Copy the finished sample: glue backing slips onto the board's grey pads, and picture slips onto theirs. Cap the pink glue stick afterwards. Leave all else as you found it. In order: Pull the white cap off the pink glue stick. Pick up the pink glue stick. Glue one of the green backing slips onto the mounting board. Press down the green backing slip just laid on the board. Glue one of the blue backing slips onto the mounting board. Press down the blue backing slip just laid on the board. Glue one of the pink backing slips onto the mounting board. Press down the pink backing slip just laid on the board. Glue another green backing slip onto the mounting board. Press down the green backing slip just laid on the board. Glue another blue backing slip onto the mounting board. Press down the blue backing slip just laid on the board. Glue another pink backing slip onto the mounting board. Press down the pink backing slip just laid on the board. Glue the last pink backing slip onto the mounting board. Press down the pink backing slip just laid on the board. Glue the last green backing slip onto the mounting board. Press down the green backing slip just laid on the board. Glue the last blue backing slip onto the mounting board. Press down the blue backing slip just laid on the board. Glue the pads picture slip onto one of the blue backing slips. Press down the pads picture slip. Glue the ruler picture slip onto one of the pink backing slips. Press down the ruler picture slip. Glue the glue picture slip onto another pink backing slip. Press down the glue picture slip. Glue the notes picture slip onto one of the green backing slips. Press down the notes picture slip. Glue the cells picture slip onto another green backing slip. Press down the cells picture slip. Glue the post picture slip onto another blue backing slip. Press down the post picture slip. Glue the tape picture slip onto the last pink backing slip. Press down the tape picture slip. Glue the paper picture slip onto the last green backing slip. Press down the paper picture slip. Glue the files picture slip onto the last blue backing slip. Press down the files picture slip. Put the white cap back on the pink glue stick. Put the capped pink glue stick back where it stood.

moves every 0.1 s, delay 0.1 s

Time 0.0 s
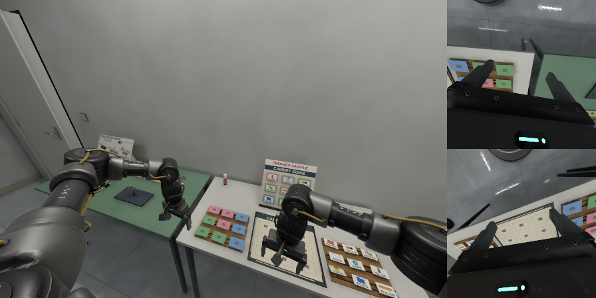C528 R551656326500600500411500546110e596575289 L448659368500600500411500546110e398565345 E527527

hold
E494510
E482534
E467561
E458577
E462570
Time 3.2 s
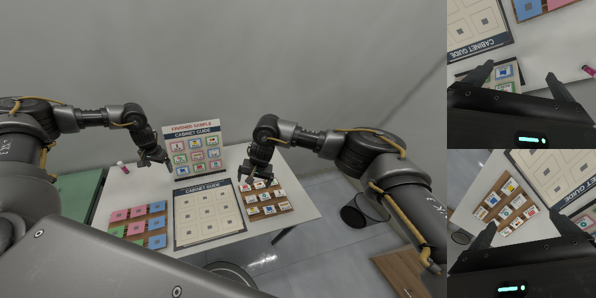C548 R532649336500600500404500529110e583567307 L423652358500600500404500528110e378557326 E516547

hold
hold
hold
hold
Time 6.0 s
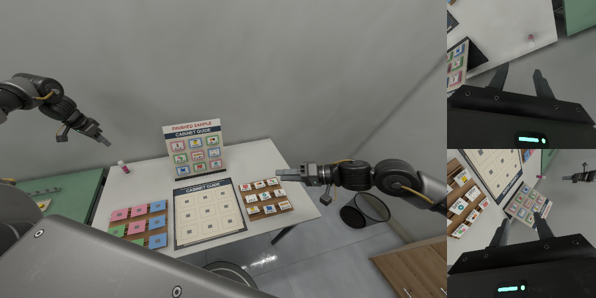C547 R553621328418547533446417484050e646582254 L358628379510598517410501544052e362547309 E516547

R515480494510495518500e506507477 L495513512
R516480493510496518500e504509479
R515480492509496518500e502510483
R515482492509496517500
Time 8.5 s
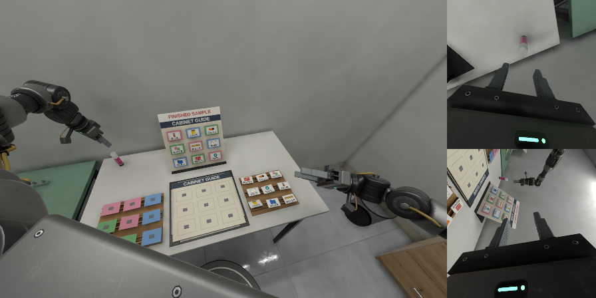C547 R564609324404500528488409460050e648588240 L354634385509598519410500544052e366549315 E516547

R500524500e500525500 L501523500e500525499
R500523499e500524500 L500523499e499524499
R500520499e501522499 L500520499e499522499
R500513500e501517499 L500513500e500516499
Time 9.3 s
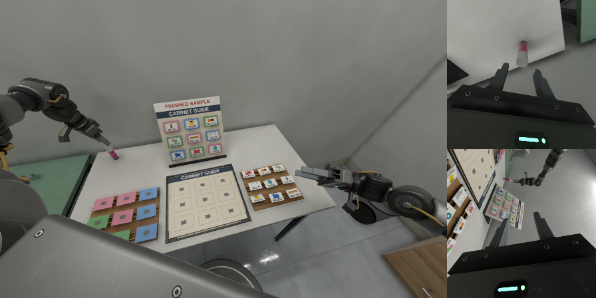C547 R564607324404500528488409460050e648588240 L354632385509598519410500544052e366549314 E516547

hold
L500511499500501500500
L499522497
L499528497
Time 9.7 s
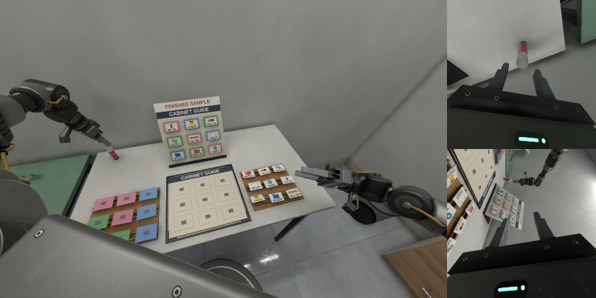C547 R564608324404500528488409460050e648588240 L354634384509598519411500545052e366549314 E516547

L499525499
L500516500
hold
hold
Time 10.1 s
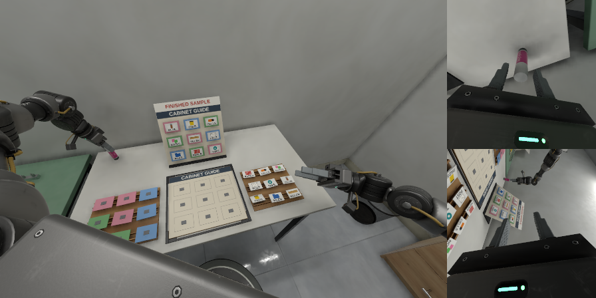C547 R564608324404500528488409460050e648588240 L353643384510598518411500545052e366554315 E516547

hold
hold
L500500500500500500460
L500500500500500500460
L500500500500500500460
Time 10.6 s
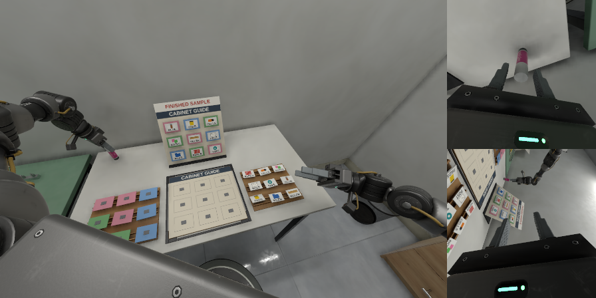C547 R564608324404500528488409460050e648588240 L353643384509598519411500545052e366554315 E516547

L500500500500500500462
hold
hold
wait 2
R492502502 L500488499
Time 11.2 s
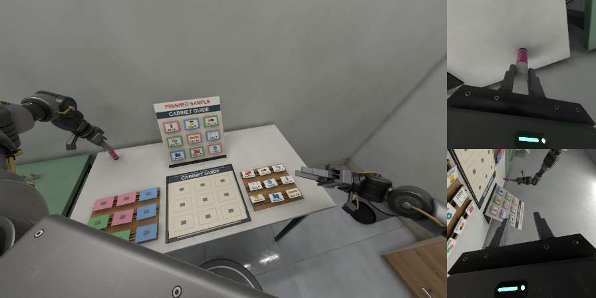C547 R564608324404500528488409460050e648588240 L353643384509598519411500545025e366554315 E516547

R483504504 L501476496500500499500
R473507506 L505466484500501496500
R470508507 L510466470499501493500
R473507506 L515475455498501489500
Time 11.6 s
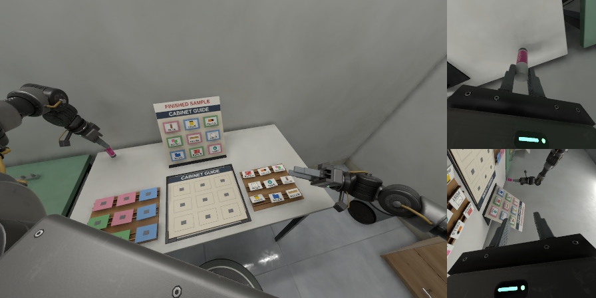C547 R557610325404500528488409460050e646591243 L354634380512598518411502546025e364551312 E516547

R479505505 L521486446497502486500
R489503503 L531494445497502484500
L541495452497503483500
L553494464497502482500
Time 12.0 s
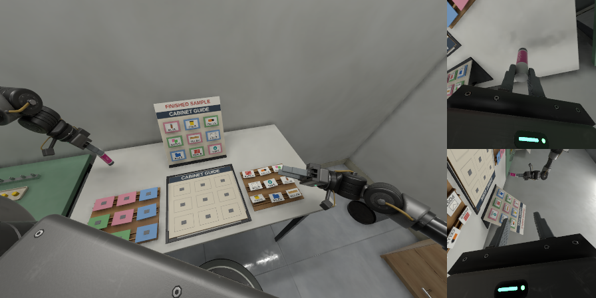C547 R551611327404500528488409460050e643595248 L363629362528595516414518547025e353552294 E516547

L560494475497502482500
L565495485497502483500
L566495490497503484500
L567494491497503484500
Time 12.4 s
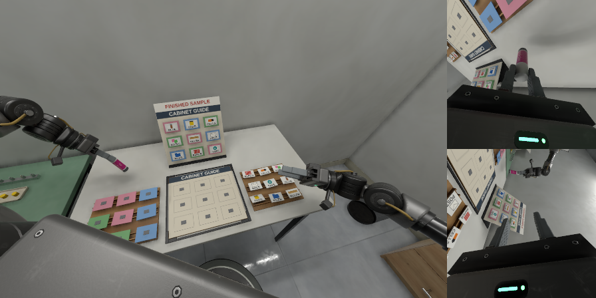C547 R551611327404500528488409460050e643595248 L385627353548587511421538548025e349555285 E516547

R500500500 L566494491498502484500
R500500500501500500500 L566494491498502484500
L565493491498502484500
L566493492497502484500
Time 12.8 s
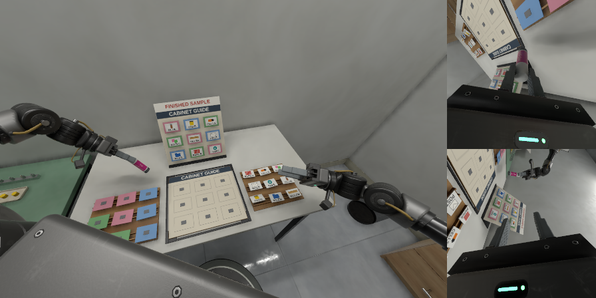C547 R550611327404500528488410459050e643595248 L409624350564576507431553549025e349556285 E516547

L565493492497502485500
L566494492497502485500
L565493491498502484500
Re500500501 L565493491498501484500e511499524
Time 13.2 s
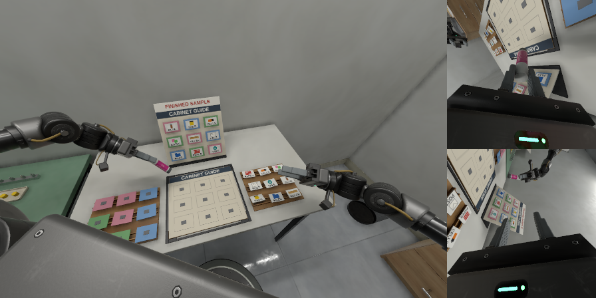C547 R550612327404500528488410459050e643595248 L433622347577564503444567549025e351555290 E516547

L565493491497501484500e514501529
L565492492497502484500e517504534
L565493491497502484500
L564492492498502484500
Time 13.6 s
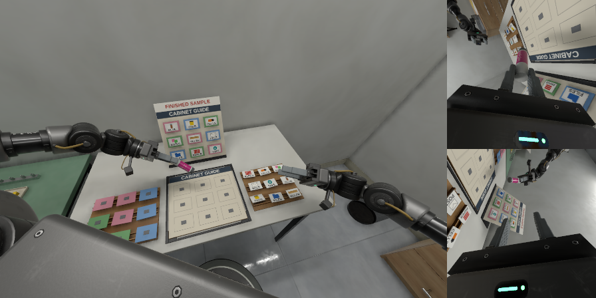C547 R550611327404500528488410459050e643594248 L457619344588547499459578547025e356555300 E516547

L565492491498501484500
L564493492498501485500
L563493492497502485500e535521539
L564493492497502485500e539523539
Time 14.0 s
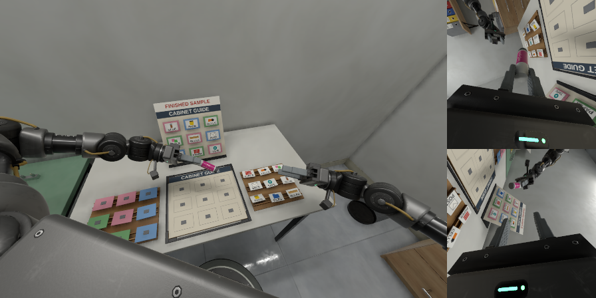C547 R550611327404500528488410459050e643594248 L481616341595530496475585546025e365561313 E516547

L564493491497502484500e543527537
L564493491498501484500
L563492492498501484500
L561492492498501485500
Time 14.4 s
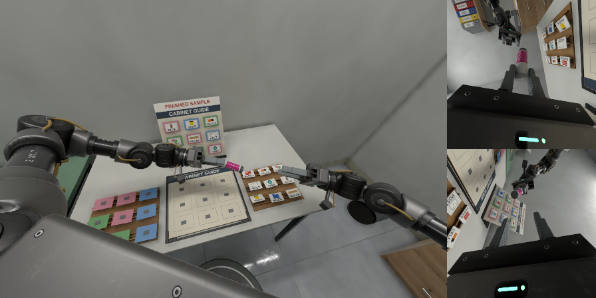C547 R550612327404500528488410459050e643595248 L504614338599511493494590544025e380570327 E516547

L557493493497502486500
L547495493498501489500e542529514
L534496495498501491500e533520510
L518498497e519511505
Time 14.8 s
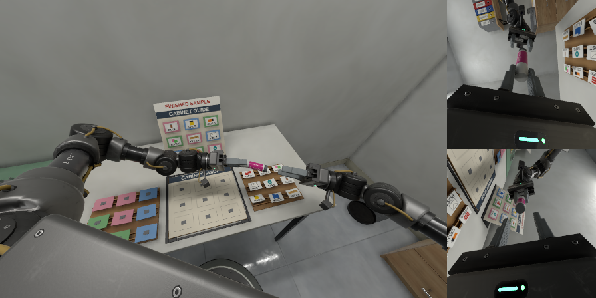C547 R550612327404500528488410459050e643595248 L523612335599495491509591541025e397583334 E516547

L507499499
hold
hold
hold
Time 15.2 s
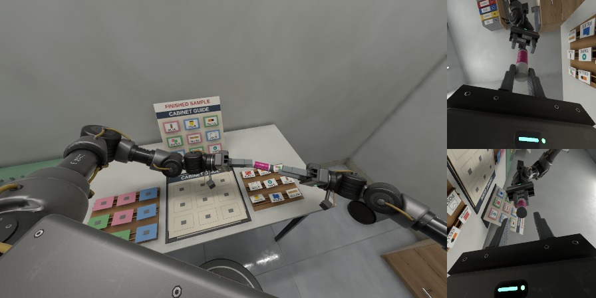C547 R551611327404500528488410459050e643595248 L527611335599491490512591540025e402586335 E516547

hold
R492500502
R483500504499501500500
R474500506
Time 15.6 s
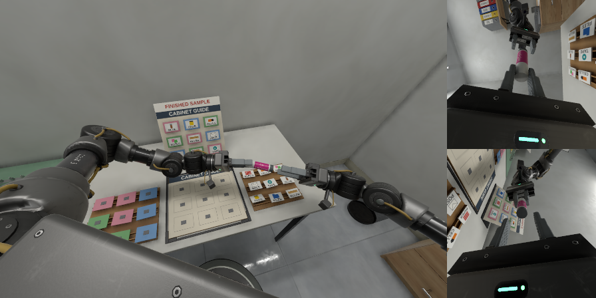C547 R549611328404500528488410459050e642595248 L526611335599492490512591540025e402586335 E516547

R472500507
R472500508
R473500508e488505518
R476500507
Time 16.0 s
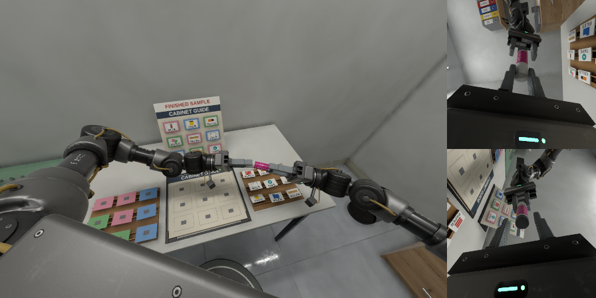C547 R539612331404500529488409460050e638598253 L527611335599491490512591540025e402586335 E516547

R481500505
R488500503
hold
hold
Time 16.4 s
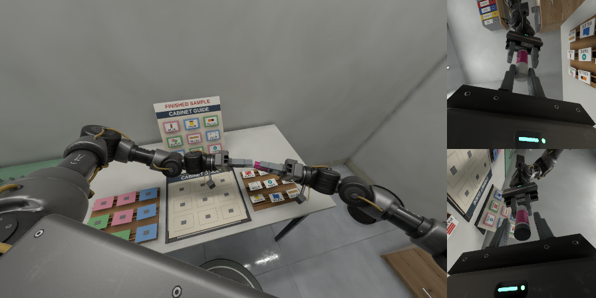C547 R532612333404500529488409460050e635600258 L527611335599491490512591540025e402586335 E516547

hold
R500500499500500500460
R500500499500500500460
R500500500500500500460
R500500500500500500468
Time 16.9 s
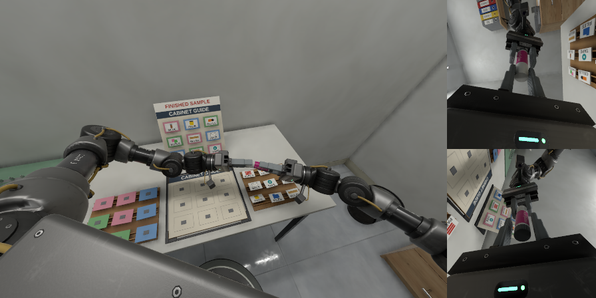C547 R532612332404500529488409460032e635600258 L527611335599491490512591540025e402586335 E516547

hold
R500500500
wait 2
R504500499 L496499500
R509500498 L492499502
R514500497 L486500504
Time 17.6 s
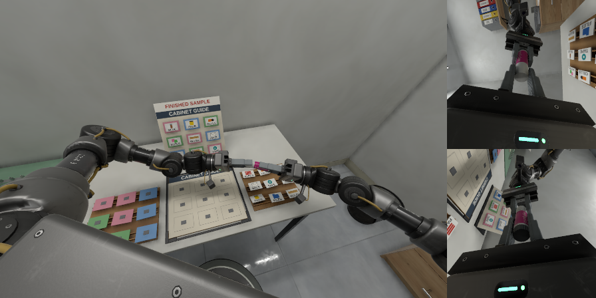C547 R532611332404500529488409460025e635600258 L526611334599492490511591540025e402585335 E516547

R520501496 L480500506
R518500494 L481500505
R517500494 L483500505
R512500496 L488500504
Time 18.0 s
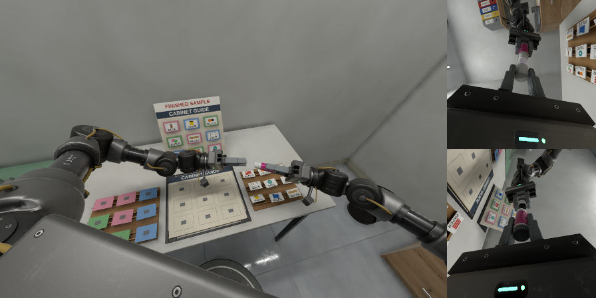C547 R539611331404500529488409460025e638598255 L520611337599491490512591540025e397584333 E516547

hold
L499500500
hold
hold
R500502499500499497500 L492504500502500504500
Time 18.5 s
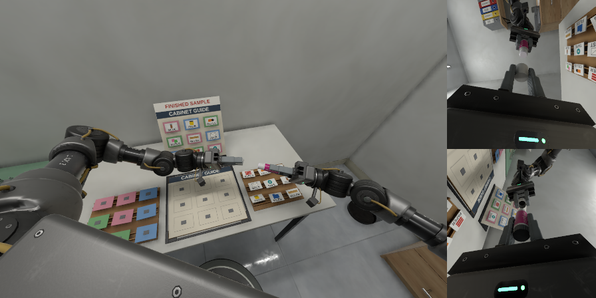C547 R541612330404500529488409460025e639598253 L518611337599491490512591540025e395584332 E516547

R501504498499498493500 L482508501503501508500
R501508497499498488500 L468513502505501513500e475472494
R501510496499497484500 L459517503506502517500
R501513495498497481500 L454519503508502519500
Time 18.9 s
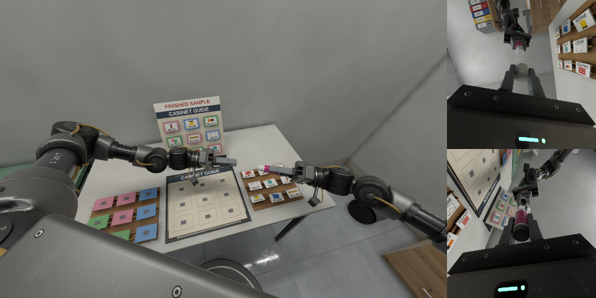C547 R541614329404510527480410461025e640595254 L510614338599503490502590544025e390579331 E516547

R502513495498496481500 L454520504508502520500
R503513495498497481500 L453520504508502520500
R503513496498496481500 L453519504507502520500e477470485
R503513495498497480500 L452520504507502520500e478472484
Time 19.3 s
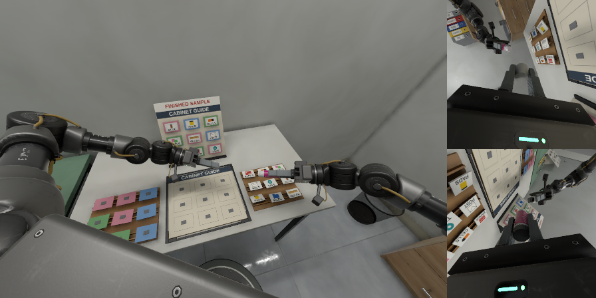C547 R542619328408533522460417461025e641587259 L493622339595529489481582553025e379567326 E516547

R503512496498496480500 L452519504507502520500e479480482
R504512495498497480500 L451520505508502521500e479486480
R504512496498496481500 L451519505508502521500e483486484
R504513495498497481500 L451519505508503520500
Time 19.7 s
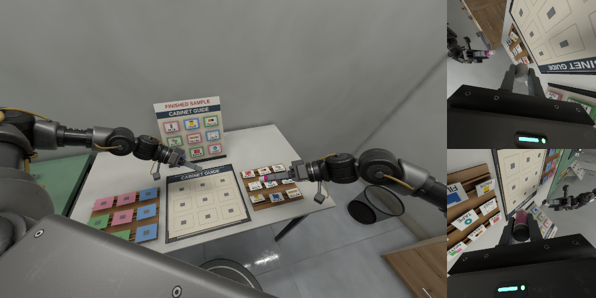C547 R543623326419556517442428461025e641579265 L474629341584553491463569562025e370559319 E516547

R505512496498497481500 L452518505507502520500
R505512495498497481500e488477524 L451519505507502520500e489495487
R505511495498496481500 L451518505508502521500
R505511495498496481500 L450518505508502520500
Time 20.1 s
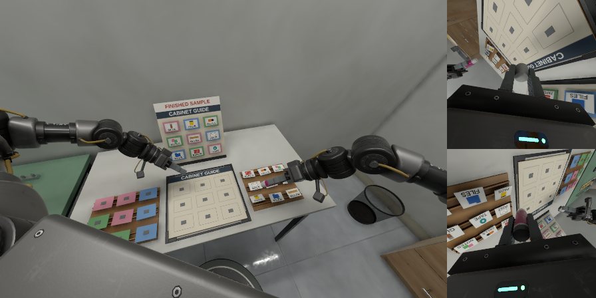C547 R545628324434574512428443460025e637571273 L456636343568573495449552569025e365554313 E516547

R505511495498496481500 L450518505508502520500
R505511495497497481500 L450518505507502520500
R506510495498497480500 L450517506508502521500
R506510496498497480500 L450517506508502521500
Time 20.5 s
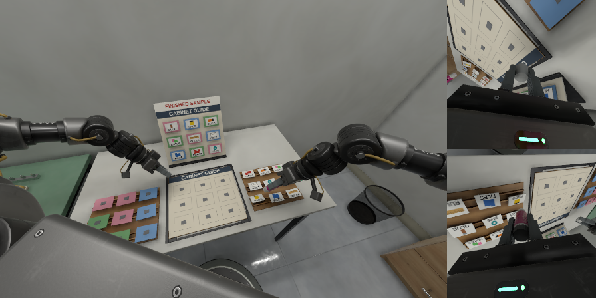C547 R547632322454588507418460458025e631564282 L437643345547588502440530574025e361553309 E516547

R506510496498496481500 L450517506508502520500
R506510496498497481500 L453517505507501519500
R506509495498497481500e467478526 L459518505506501517500
R506508496498497482500e465472524 L473524504504501512500
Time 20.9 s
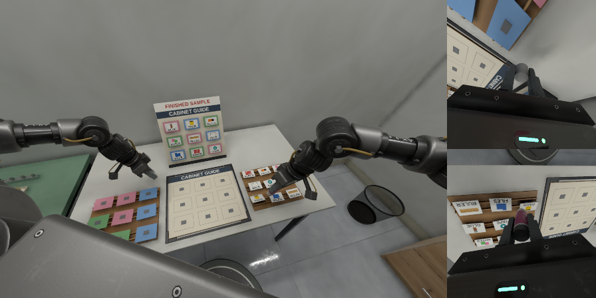C547 R549636321477597503413481455025e621558292 L419649347524596510437508578025e359554306 E516547

R506507496498497483500e464471522 L485529502e503508506
R505505497499497486500e469478517 L494527501501500502500e504511506
R504505498499498490500e476485512 L498520500e502512503
L501509500
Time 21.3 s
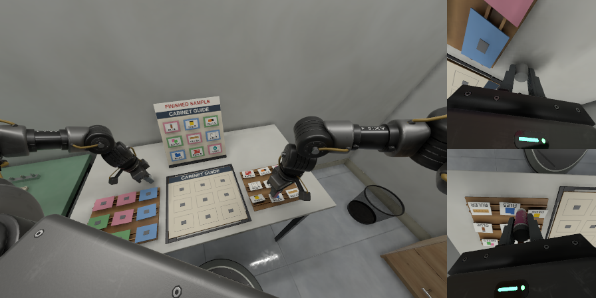C547 R551639319497600501412498452025e608549300 L413659348516598513438500578025e361556307 E516547

R501501499500500498500
hold
R500500500
hold
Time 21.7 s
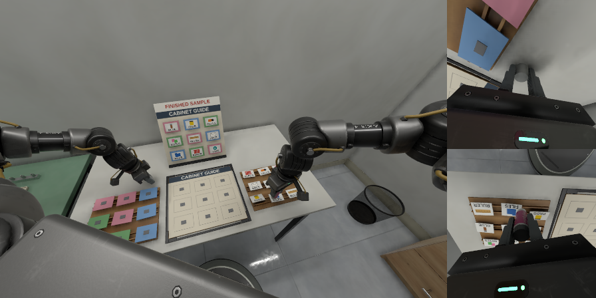C547 R552639319500600501412500452025e604547302 L413660348516598513438500578025e361558308 E516547

L500500500500500500500
hold
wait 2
L500500500500500500523
hold
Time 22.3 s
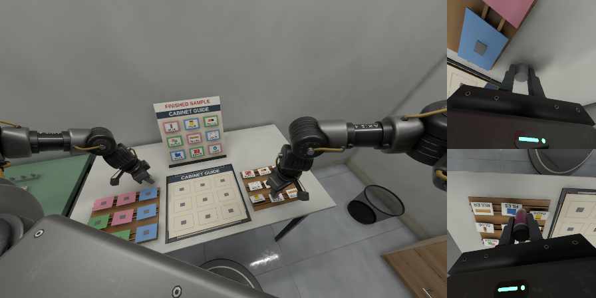C547 R552639319500600501412500452025e605547302 L413660348516598513438500578025e361558308 E516547

hold
hold
L500500500
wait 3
R494500509e490494504 L500489499
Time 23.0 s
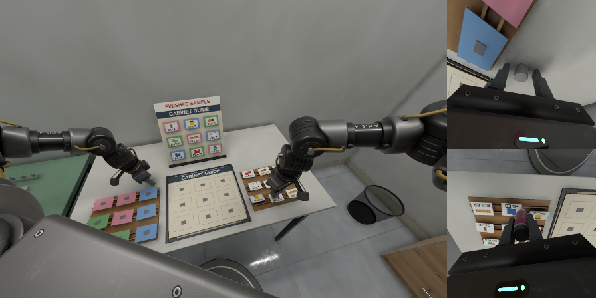C547 R552639319500600501412500452025e605547302 L413660348516598513438500578048e361558308 E516547

R487500519499500500500e480488508 L501478499
R479500530e469490512 L504468500500502500500
R475499535e467495512 L508467499499504501500
R477500533 L516475497499509502500
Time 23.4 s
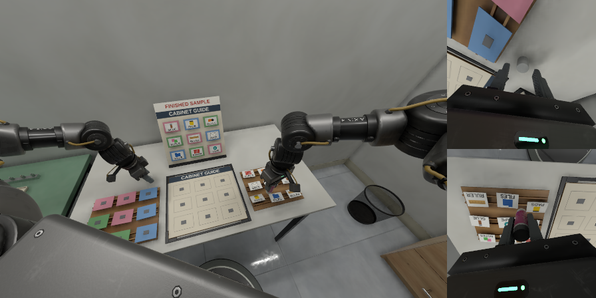C547 R547639327500600499412500452025e598544304 L414652348516598513439500579048e360556306 E516547

R484500525 L525485495499513504500
R492500514 L532493494498517505500
L536495494498519506500
L536496494498520506500e534490538
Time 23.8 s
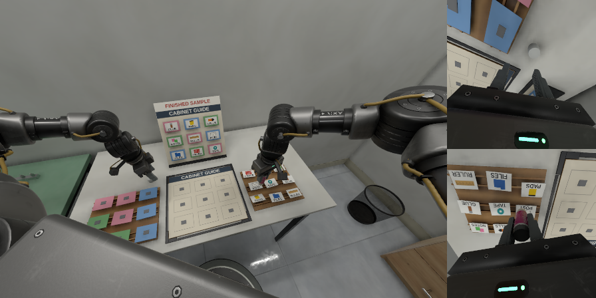C547 R541639335500600500412500452025e589544307 L423646346513599509453498588048e364552312 E516547

L536497493498520506500
L535497494498520506500
L535497493498520506500
L534496494498519505500
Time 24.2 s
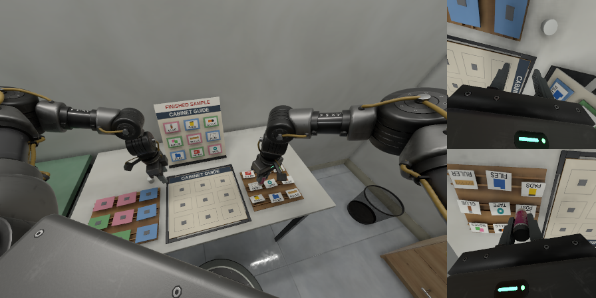C547 R541640335500600500412500452025e588545308 L436646344507600504478498598048e377550326 E516547

L532496494498518505500
L526497495498514504500
L518498496499510503500
L510499498
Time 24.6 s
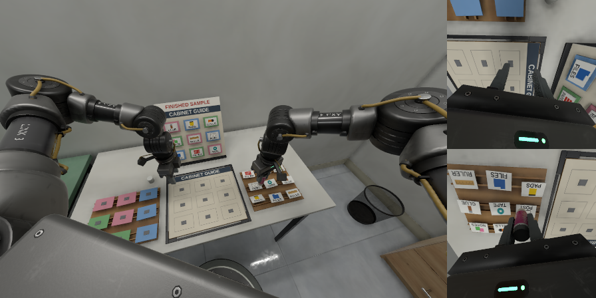C547 R541640335500600500412500452025e588545307 L447645342501600501499499600048e391549336 E516547

hold
hold
L499500500500500500500
hold
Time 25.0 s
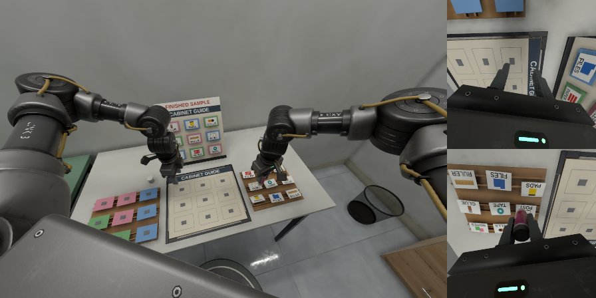C547 R541640335500600500412500452025e588545308 L449644341500600500502500600048e395548338 E516547

B500500504
B500500515
B500500532
R498500500 B500500549
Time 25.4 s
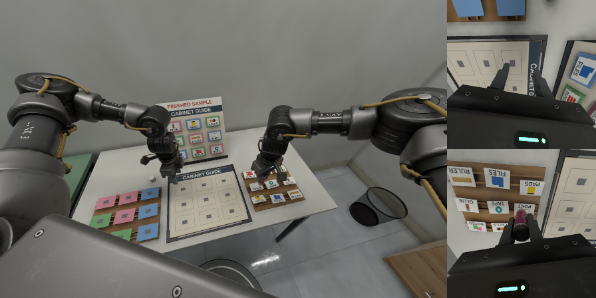C547 R541640335500600500412500452025e589545306 L449644341500600500502500600048e395548339 E516547

R497499500 L497500499 B500500561
R497499500 B500500570
B500500574
B500500574
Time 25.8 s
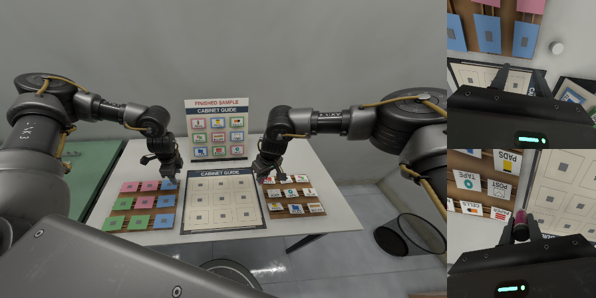C547 R541640335500600500412500452025e591545305 L449644341500600500502500600048e398548340 E516547

R500500500 B500500568
R500500500 B500500558
B500500545
R502500499 B500500531
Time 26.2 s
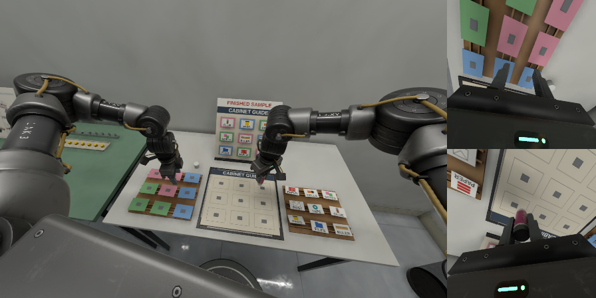C547 R541640336500600500412500452025e590545306 L449644341501600500502500600048e397548339 E516547

L502499500
R503500499
hold
L501500500
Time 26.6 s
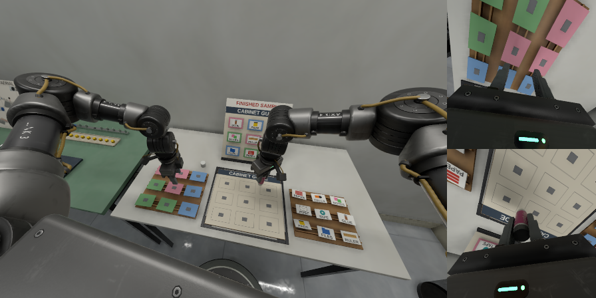C547 R541640335500600500412500452025e588545308 L449644341501600500502500600048e395548337 E516547

hold
hold
L500500500
hold
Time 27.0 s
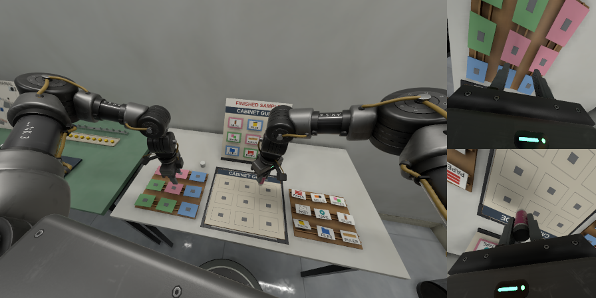C547 R541640335500600500412500452025e589545308 L449644341500600500502500600048e395548338 E516547

hold
R508500498
R517501497
R525505496
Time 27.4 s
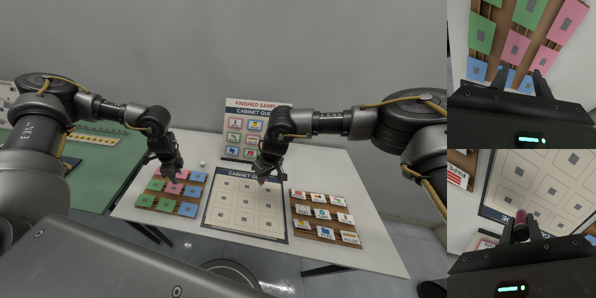C547 R542640335500600500412500452025e589545307 L449644341500600500502500600048e395548337 E516547

R527510496
R520514496
R512514498
R504510499
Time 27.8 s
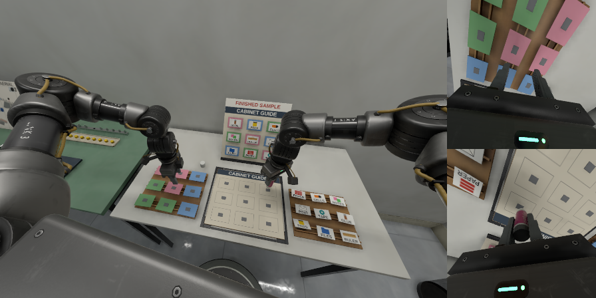C547 R551644334500600500412500452025e596547305 L449644341500600500502500600048e394548338 E516547

hold
hold
R500499500
hold
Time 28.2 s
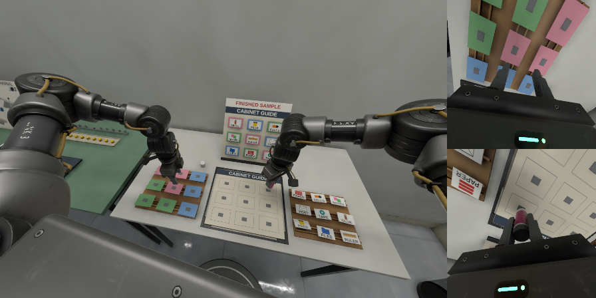C547 R552646333500600500412500452025e597549305 L449644341500600500502500600048e395548338 E516547

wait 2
R500501500
R500503500
R500506500
R500507500501501500500
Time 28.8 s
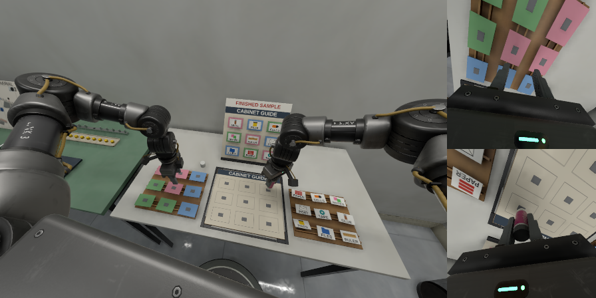C547 R552646334500600500412500452025e597549305 L449644341500600500502500600048e395548338 E516547

R500507500
R501506500
R501506499
R500505499
